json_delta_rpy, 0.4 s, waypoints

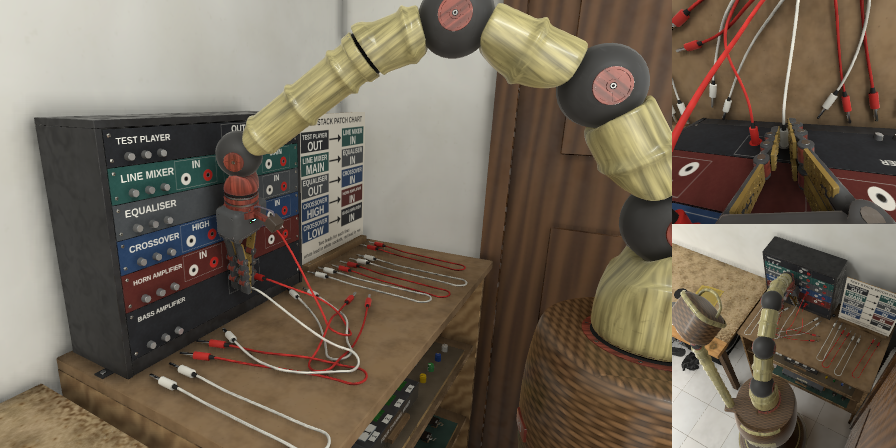R 744 -111 96, 10 -23 -97, 34 92 -18, 12. Base. Camera 396 724 461, 18 -95 -27, -98 -18 0

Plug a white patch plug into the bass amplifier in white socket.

{"arm": {"rotation": {"roll": -0.4, "pitch": -0.7, "yaw": -0.5}, "grip": 0.19}, "base": {"forward": -0.2, "left": 0.2, "turn_left": 0.0}}
